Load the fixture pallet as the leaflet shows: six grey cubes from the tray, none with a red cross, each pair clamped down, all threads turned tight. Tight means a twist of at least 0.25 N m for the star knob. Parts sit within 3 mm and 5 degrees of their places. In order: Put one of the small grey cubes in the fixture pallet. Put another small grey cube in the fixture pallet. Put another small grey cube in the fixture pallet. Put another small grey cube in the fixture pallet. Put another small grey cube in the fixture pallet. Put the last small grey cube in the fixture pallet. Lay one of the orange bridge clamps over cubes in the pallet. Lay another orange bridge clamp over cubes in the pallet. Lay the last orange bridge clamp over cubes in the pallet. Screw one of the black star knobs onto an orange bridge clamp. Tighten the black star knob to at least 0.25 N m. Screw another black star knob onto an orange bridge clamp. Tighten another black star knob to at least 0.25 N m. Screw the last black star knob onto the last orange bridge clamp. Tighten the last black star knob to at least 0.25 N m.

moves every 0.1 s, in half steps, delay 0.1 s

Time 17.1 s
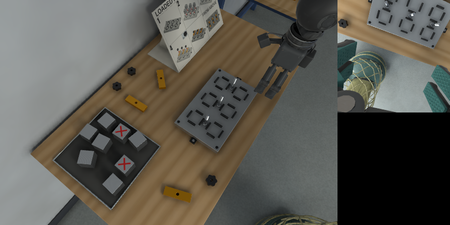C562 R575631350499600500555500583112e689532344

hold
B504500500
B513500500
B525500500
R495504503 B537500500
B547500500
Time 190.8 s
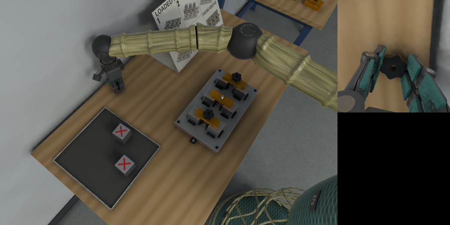C562 R448713400501600500448500585037e566637391

hold
R501478497
R507458496500494500500
R541450492500472500500e548472547
R579456483498448501500e581472572
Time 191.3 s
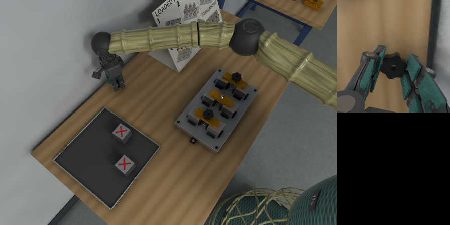C562 R451706399500600501440499580037e570633396

R603464477497434499500e603470579
R611468475497426499500e605476574
R614474471498422496500e602482564
R613468474498422496500e597480555
R617474472498422496500e596490549
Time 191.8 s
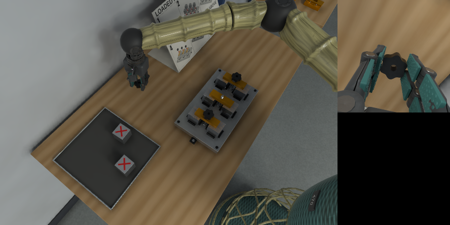C562 R480698393499600501403499525037e598626415

R615474473498422496500e598486543
R615476473498422496500e594484536
R615472473498422496500e596486533
R617472472498422496500e596490528
R615472473498424496500e595496525
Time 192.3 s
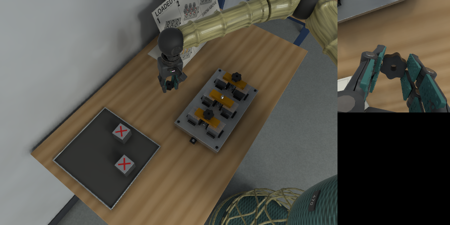C562 R511690386499600501411500454037e625623425

R612474472498424496500e592496519
R612474472498422496500e594492516
R615474473498422496500e597496512
R615474473499422498500e597496508
R609480474499426498500e593502505
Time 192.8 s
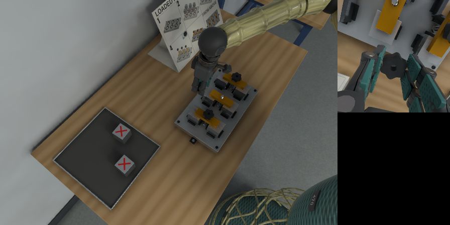C562 R542683379499600501464500407037e651622429

R598488475498434496500e582506502
R571500480498452496500
R544508488499470498500
R518512495499484498500
R505512497
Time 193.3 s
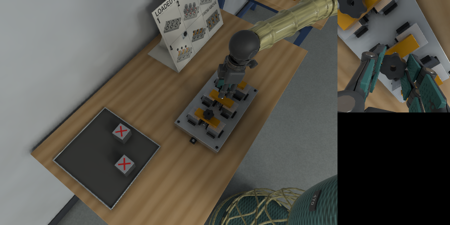C562 R559683375500600500502500400037e666623430

hold
hold
hold
R499502498
R499506498501500502500
R501506497
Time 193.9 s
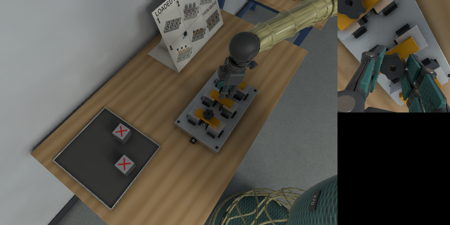C562 R559685375500600500502500400037e666623430

R501504497501500502500
hold
hold
hold
R500504500
R499510498
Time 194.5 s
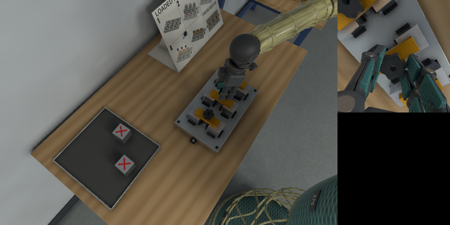C562 R559686375499600500502500400037e666624430

R499514498
R499512498
hold
hold
hold
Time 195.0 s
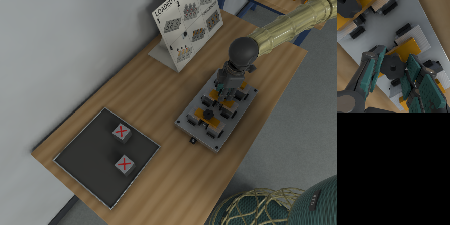C562 R559689375499600501502501400037e666624430

hold
R499500498
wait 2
R499500498501540502500e503504501
R499500498501578502500
R499500498500594500500e498502501
R499500498500598500500
R499500498500600500500e498502501
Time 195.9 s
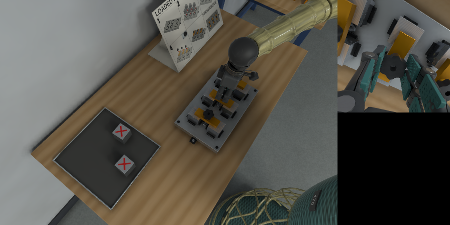C562 R559689375499600501441501419037e665624430

R499500498500602500500
R502500499500600500500
R502500499500600500500e500502500
R502500499500602500500
R502500499500602500500
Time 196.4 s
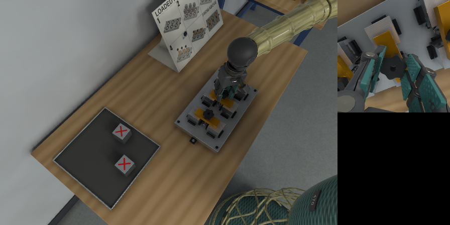C562 R558689375501600501400501501037e665624430

R502500499500600500500e499498498
R504500498500600500500
R504500498500600500500e499502498
R503500496502600499500
R503500496502602499500e501504502
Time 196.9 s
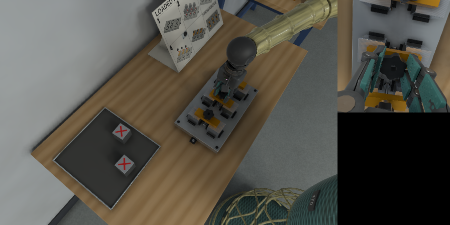C562 R558689375501600500442501582037e665623430

R503500496500602500500
R504500495500600500500
R504500495500600500500e502502499
R504500495499602498500
R503500494499600498500e500502500
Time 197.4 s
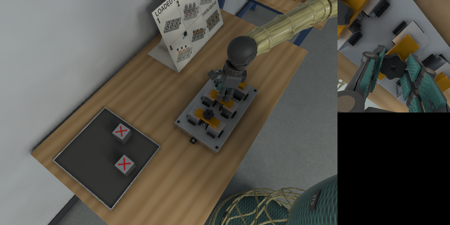C562 R558689375500600499533501594037e666624430

R502500495499600498500
R502500495499600498500e500502500
R502500495499600498500
R502500495500600500500
R502500495500600500500e503502501
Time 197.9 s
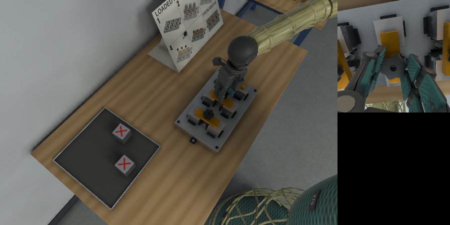C562 R559689375499600499596501528037e666623430

R502500495497600499500
R499500494498600501500
R499500494500600500500e500498500
R499500494500576500500
R500500496498534501500
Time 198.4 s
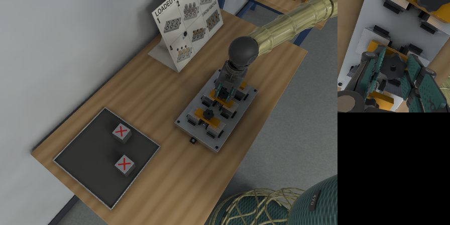C562 R559689375499600500583501445037e666623429

hold
hold
R499498498500500500500
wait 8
R499500498500498500512
R500500496500490500500
